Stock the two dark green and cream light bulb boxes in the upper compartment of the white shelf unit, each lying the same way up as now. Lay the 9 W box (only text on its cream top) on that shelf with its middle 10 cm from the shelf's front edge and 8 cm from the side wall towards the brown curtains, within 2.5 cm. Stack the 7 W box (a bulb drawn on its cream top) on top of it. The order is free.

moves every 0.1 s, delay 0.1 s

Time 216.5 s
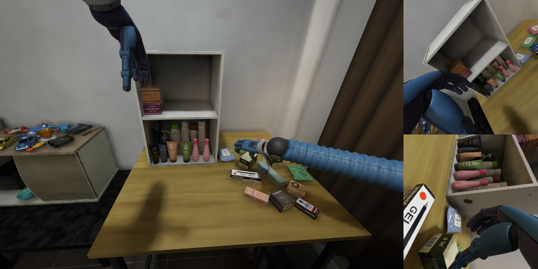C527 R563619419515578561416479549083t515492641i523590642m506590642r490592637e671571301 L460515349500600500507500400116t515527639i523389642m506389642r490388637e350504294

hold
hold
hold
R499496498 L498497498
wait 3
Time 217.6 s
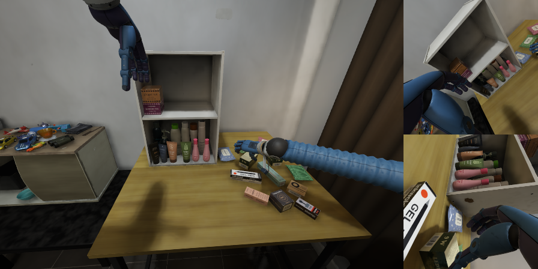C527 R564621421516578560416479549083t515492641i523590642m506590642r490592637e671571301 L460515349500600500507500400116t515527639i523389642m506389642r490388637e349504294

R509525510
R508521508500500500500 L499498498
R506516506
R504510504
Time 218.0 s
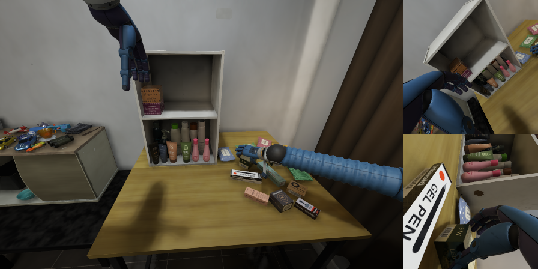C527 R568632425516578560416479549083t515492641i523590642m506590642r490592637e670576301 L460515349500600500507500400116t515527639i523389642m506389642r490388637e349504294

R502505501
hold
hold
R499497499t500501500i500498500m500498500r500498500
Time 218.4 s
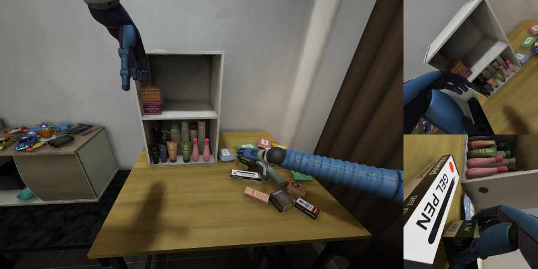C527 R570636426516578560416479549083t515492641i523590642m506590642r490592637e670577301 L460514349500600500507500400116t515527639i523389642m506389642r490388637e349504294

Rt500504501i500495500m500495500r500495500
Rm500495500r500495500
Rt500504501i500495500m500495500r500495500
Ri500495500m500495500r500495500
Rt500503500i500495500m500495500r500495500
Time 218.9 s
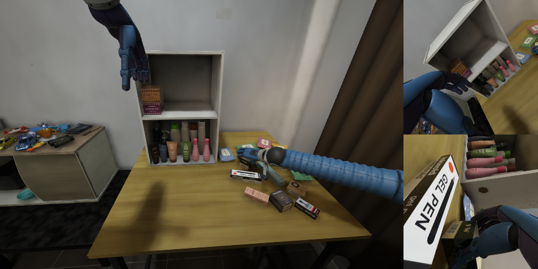C527 R570635427516578560416479549074t515496642i523585642m506585642r490586637e669577301 L460514349500600500507500400116t515527639i523389642m506389642r490388637e349504294

Rt500499500i500501500m500495500r500495500
Rt500502501i500499500m500500499r500495500
Rt500507502i500496499m500500499r500499500
Rt500513503i500493499m500499499r500499500
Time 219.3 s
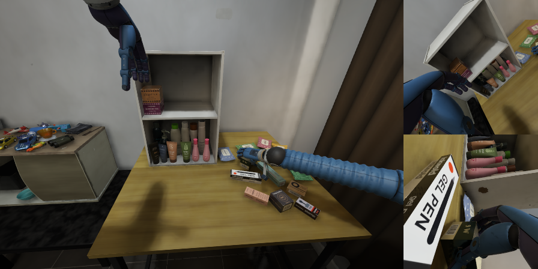C527 R569635427516578560416479549072t515496642i523583642m506581642r490581638e670577301 L460514349500600500507500400116t515527639i523389642m506389642r490388637e349504294

R499497499m500497500
R499491499i499493500m500496500
R499484499i499493499r500497499e499491503
R499474499
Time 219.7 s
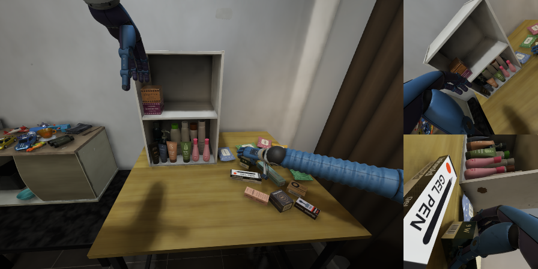C527 R569634426516578560416479549067t515500644i523582642m506582642r490582638e670577301 L460514349500600500507500400116t515527639i523389642m506389642r490388637e349504294

R497467498
R495466497
R493468496
R492475495
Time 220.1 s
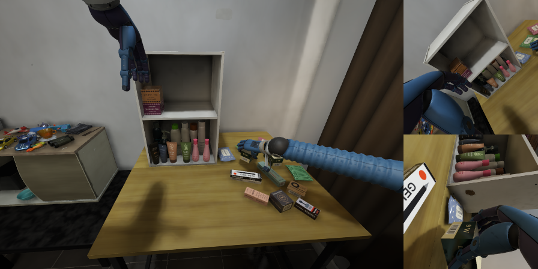C527 R568621426516578560416479549066t515500644i523582642m506581642r489581637e670571302 L460515349500600500507500400116t515527639i523389642m506389642r490388637e349504294

R494483496
R497491498
R498495499
hold
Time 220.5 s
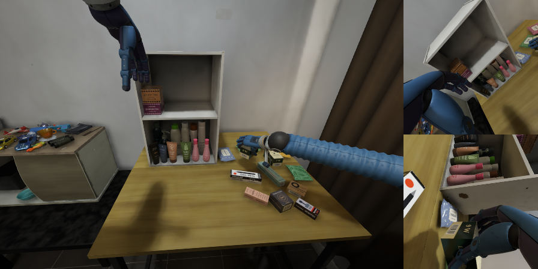C527 R566616425516578560416479549066t515500644i523582642m506581642r489581637e670569302 L460515349500600500507500400116t515527639i523389642m506389642r490388637e349504294

hold
R495493496
R490486492t499508501r500498500
R483479487e496492506
R478473483
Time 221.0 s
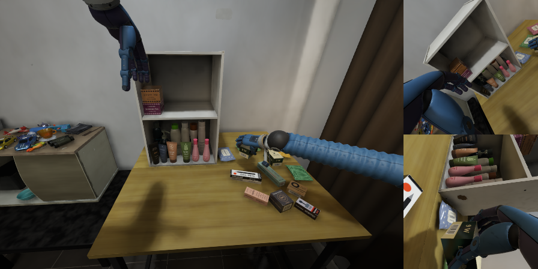C527 R565613423516578560416479549067t515500644i523582642m506581642r489581637e670568302 L460515349500600500507500400116t515527639i523389642m506389642r490388637e349504294

R473467481500499499500
R469464479
R467463479499499500500
R466462481500498500500
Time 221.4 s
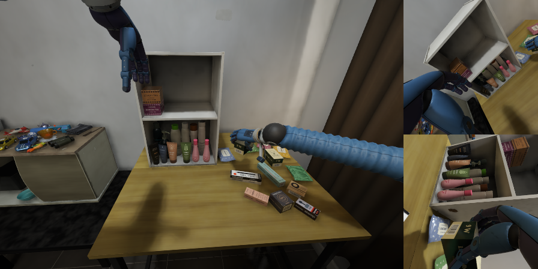C527 R554601416516578561415480549067t514499643i523582642m506581642r489582638e668564306 L460515349500600500507500400116t515527639i523389642m506389642r490388637e349504294

R465462482500498500500e485485519
R464462482500498500500e482483521
R464462484e481484522
R463463484500498500500e478484523
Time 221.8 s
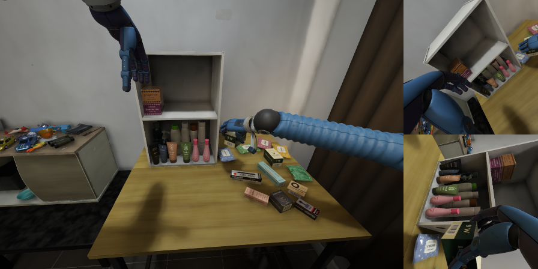C527 R539585408514578561414480546067t514499643i523582642m506581642r489582638e662558313 L460515349500600500507500400116t515527639i523389642m506389642r490388637e349504294

R463463486e477483523
R463462487500498500500e475481523
R462463489e472480524
R461465492500498500500e471483524
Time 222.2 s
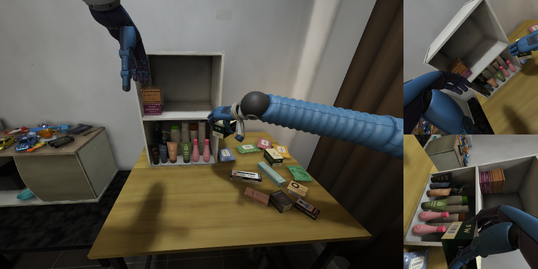C527 R523570402513578561413480544067t514499643i523582642m506581642r489582638e652549322 L460515349500600500507500400116t515527639i523389642m506389642r490388637e350504294

R461463499e468481524
R462466507500498500500e465482524
R465472520e464485524
R471478532501498500500t501508501e466491521
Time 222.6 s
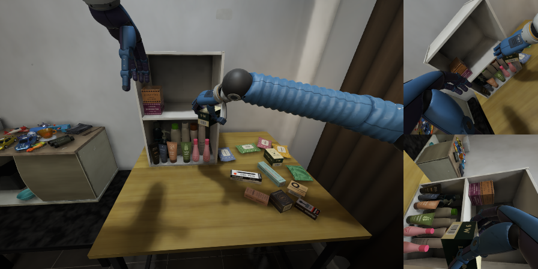C527 R507555402511578561411480542067t514499643i523582642m506581642r489582638e639540332 L460515349500600500507500400116t515527639i523389642m506389642r490388637e350504294

R479488542e471499518
R488495548501498501500e476504515
R495502550e479507513
R500505550
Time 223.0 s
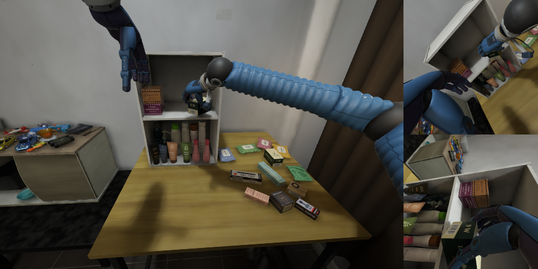C527 R497550419510578561410480540068t515499643i523582642m506581642r489582638e626537340 L460515349500600500507500400116t515527639i523389642m506389642r490388637e350504294

R502507548
R504509544
R504512532
R504514520e494508504
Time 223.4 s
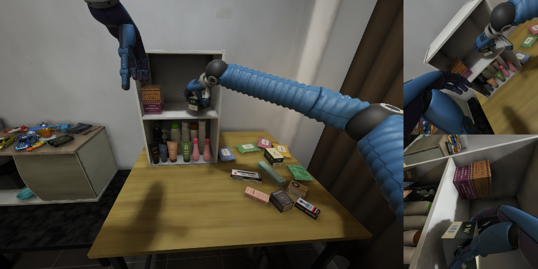C527 R496553440509578561410480539068t515499643i523582642m506581642r489581638e619541344 L460514348500600500507500400116t515527639i523389642m506389642r490388637e350504293

R503513510e496507503
R502507503t499508502i500494500
R501505500
hold
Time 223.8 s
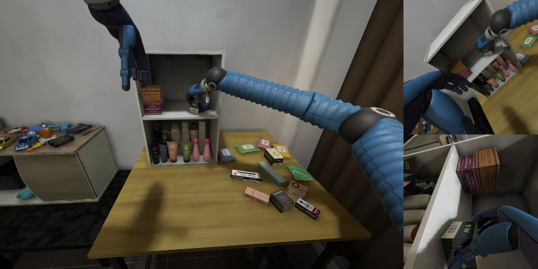C527 R497559446509578562410480539068t515499643i523582642m506581642r489581638e618543345 L460515348500600500507500400116t515527639i523389642m506389642r490388637e350504293

hold
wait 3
R502500499
hold
hold
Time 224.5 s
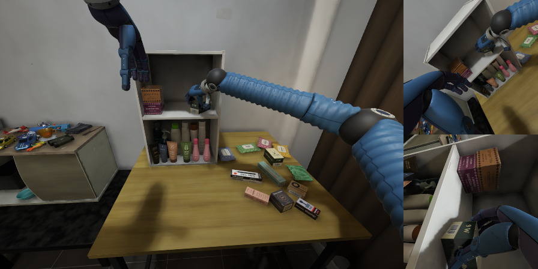C527 R497559446509578562410479539067t515499643i523582643m506581642r489582638e618544345 L460515348500600500507500400116t515527639i523389642m506389642r490388637e350504293

R501499499
hold
Rt500505501i500495500m500498500
Rt500502500i500498500m500499500r500499500
Rt500499500i500501500m500501500r500501500
hold
Ri500501500m500501500r500501500
Rt500499500m500501500r500501500
Rt500497500i500503500m500503500r500503500
Rt500493499i500508500m500507500r500507500
Ri500506500r500507500
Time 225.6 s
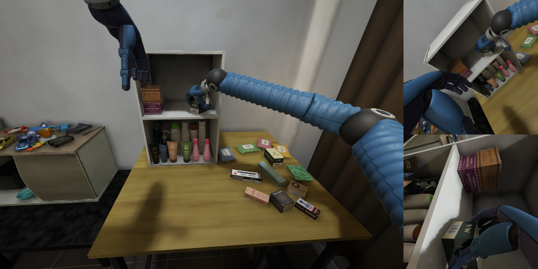C527 R497560446509578562410479539073t515496643i523585643m506584642r489584638e618544345 L460514348500600500507500400116t515527639i523389642m506389642r490388637e350504293

Rt500497499
R500498498t500501499
R497495494
R492490488
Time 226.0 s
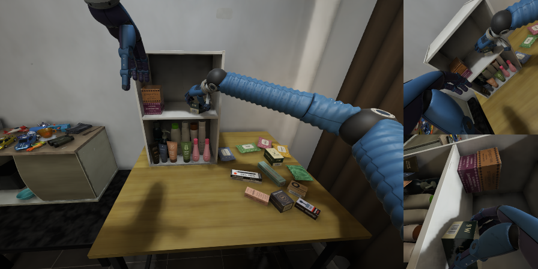C527 R497560446509578562410479539084t514491642i523591643m506590642r489591638e618544345 L460514348500600500507500400116t515527639i523389642m506389642r490388637e350504293

R487485481
R485482475
R492486473500499500500
R504493472e512498494
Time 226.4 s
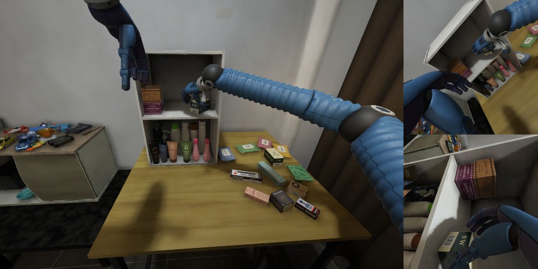C527 R492555439509578562410479539083t515493641i523591643m506590642r489591638e616541345 L460514348500600500507500400116t515527639i523389642m506389642r490388637e350504293

R518502471500498500500e523502489
R529508468500497500500e534506483
R537514468499495500500
R541515469499493500500
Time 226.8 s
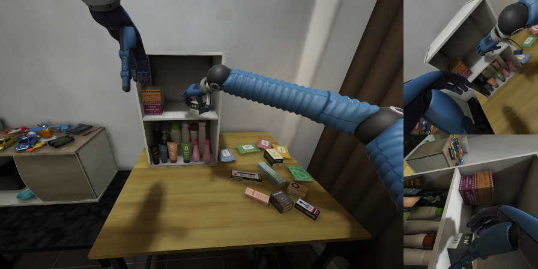C527 R498556427507577563409479536083t515493641i523591643m506590642r489591638e627542340 L460515349500600500507500400116t515527639i523389642m506389642r490388637e350504294

R544517472499492500500 L501499499
R546519476499491500500
R547520482499490500500e545516464
R548521486499491500500e540514464
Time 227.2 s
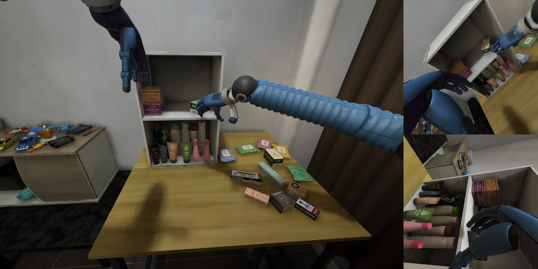C527 R516564415500578563406480526083t515493641i523591643m506590642r489591638e647549327 L460515349500600500507500400116t515527639i523389642m506389642r490388637e350504294

R548523491500491500500e538516463
R548523494500491500500
R549524498499491500500
R548524502499491500500
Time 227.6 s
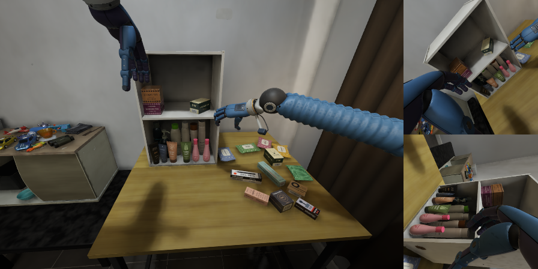C527 R536573411492577563403480512083t515493641i523591643m506590642r489591638e664554311 L460515349500600500507500400116t515527639i523389642m506389642r490388637e350504294

R547524505499491500500
R546524507500491500500e515516477
R545525508500491500500e511515482
R545524510500491500500e508516486
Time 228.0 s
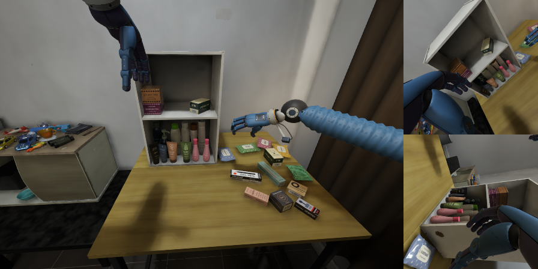C527 R556585413483578560402479499083t515493641i523591643m506590642r489591638e673562298 L460515349500600500507500400116t515527639i523389642m506389642r490388637e349504294

R546525511500491500500e506517489
R545523511500491500500
R545524510500491499500
R545524511500491499500
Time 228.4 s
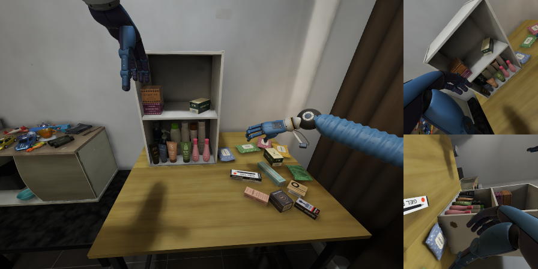C527 R576596418474578557403479486083t515493641i523591643m506590642r489591638e677568292 L460515349500600500507500400116t515527639i523389642m506389642r490388637e349504294

R545525510500491499500e498512501
R545525509500491499500e497510503
R545524509500492500500e496509505
R544525508500494500500
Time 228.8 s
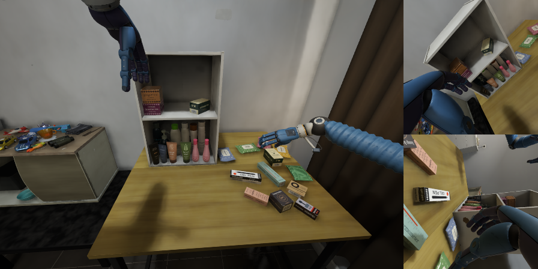C527 R595608422467578553406479472083t515493641i523591643m506590642r489591638e677574290 L460515349500600500507500400116t515527639i523389642m506389642r490388637e349505294

R539522505500496499500
R532517503500497499500
R523511501
R515506499
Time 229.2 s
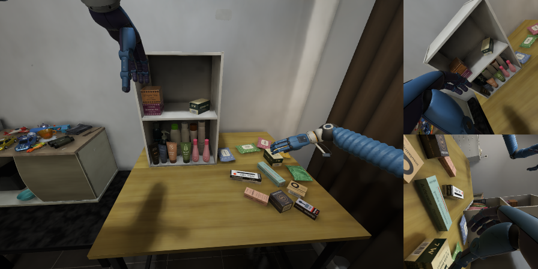C527 R612618425463578551409479465083t515493641i523591643m506590642r489591638e676578291 L460515349500600500507500400116t515527639i523389642m506389642r490388637e349505294

R507502498
hold
hold
hold
hold
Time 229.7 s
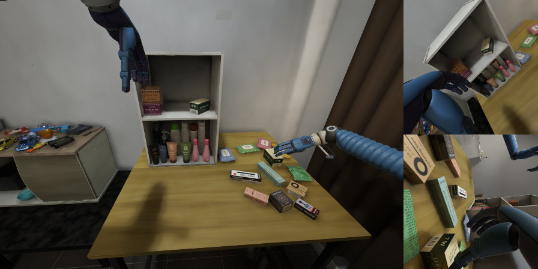C527 R616620425463578550409479465083t515493641i523591643m506590642r489591638e676578290 L460515349500600500507500400116t515527639i523389642m506389642r490388637e349505294

R498497499
hold
hold
hold
R498503503
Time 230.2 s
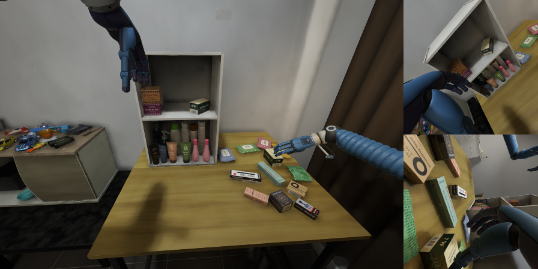C527 R616620425463578550409479465083t515493641i523591643m506590642r489591638e676578290 L460515349500600500507500400116t515527639i523389642m506389642r490388637e349505294

R497509508500501500500e493504512
R496517513499501500500e490506515
R495522515
R496524514
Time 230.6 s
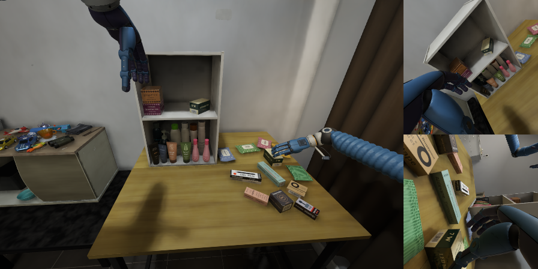C527 R615626430463578550408479466083t515493641i523591643m506590642r489591638e674579294 L460515349500600500507500400116t515527639i523389642m506389642r490388637e349505294

R498520511
R498515507
R498509505
R499504502
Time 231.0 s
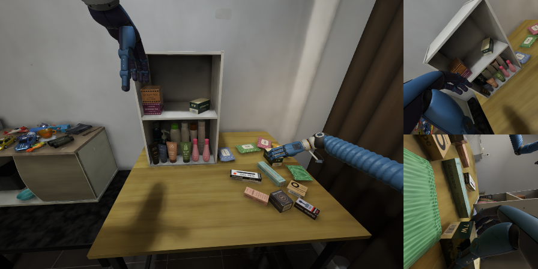C527 R614635434463578550409479466083t515493641i523591643m506590642r489591638e670584299 L460515349500600500507500400116t515527639i523389642m506389642r490388637e349504293

hold
hold
Rt500502500i500499499m500498499r500498500
Rt500505501i500496500m500495500r500495500
Ri500495500m500495500
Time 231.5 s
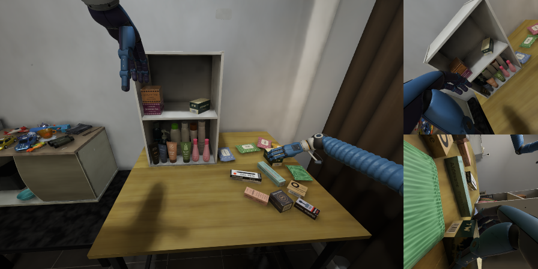C527 R614636435463578550408479466081t515494641i523590642m506589642r489590638e669585299 L460515349500600500507500400116t515527639i523389642m506389642r490388637e349504294

Rt500505501i500495500m500495500r500495500
Rt500505501i500495500m500495500r500495500
Rt500501500i500495500m500495500r500495500
Rt500503501i500499500m500499500r500499500
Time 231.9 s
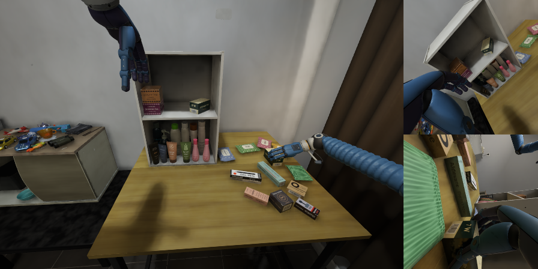C527 R614636435463578550408479466071t515498642i523585642m506584642r489584638e669585299 L460515349500600500507500400116t515527639i523389642m506389642r490388637e349504294

Rt500508502i500497499r500499500
Rt500513503i500495499m500499499r500499499
Rm500497499
R499496499i499492499m500495499
R499491499
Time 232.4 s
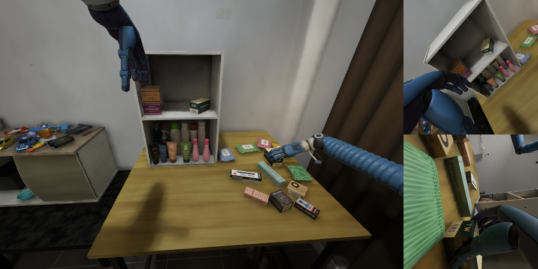C527 R614636435463578550408479466067t515502644i523584642m506584642r489584637e669585299 L460515349500600500507500400116t515527639i523389642m506389642r490388637e349504294

R499483499
R499474499r501498500e500491502
R497467498e501488502
R495464497e501489501
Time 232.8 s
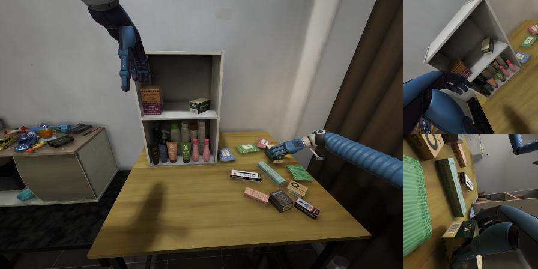C527 R614628435463578550408479466066t515502644i523584642m506583642r490584637e670582299 L460515349500600500507500400116t515527639i523389642m506389642r490388637e349505293

R492468496e500492502
R492475497e499494503
R494484497
R497491498
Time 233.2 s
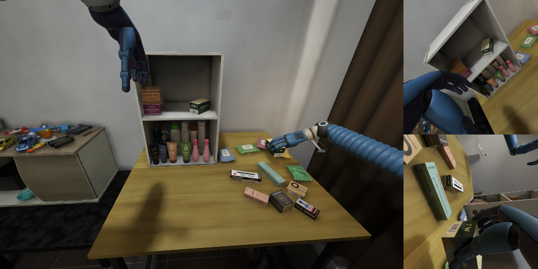C527 R611617434464578550408479466066t515502644i523584642m506583642r490584637e671578299 L460515349500600500507500400116t515527639i523389642m506389642r490388637e349505294

R499495498
hold
hold
R493494495
R486490491500501500500t499508501r500498500
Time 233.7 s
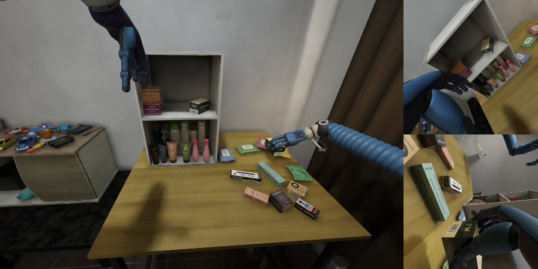C527 R611616433463578550408479466066t515502644i523584642m506583642r490584637e671577298 L460515349500600500507500400116t515527639i523389642m506389642r490388637e349505294

R478484485
R470479481500502500500
R463475478500504500500e507490491
R459472476500505500500
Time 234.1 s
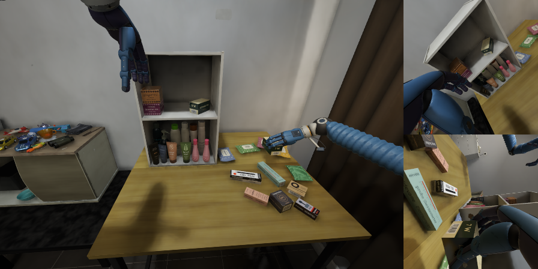C527 R602611428465579551408479468067t514502644i523584642m506583642r490584638e674576295 L460515349500600500507500400116t515527639i523389642m506389642r490388637e349505294

R457470476501506500500
R457470478501507501500
R456470479500508501500e501488500
R456470480500508501500e500486502
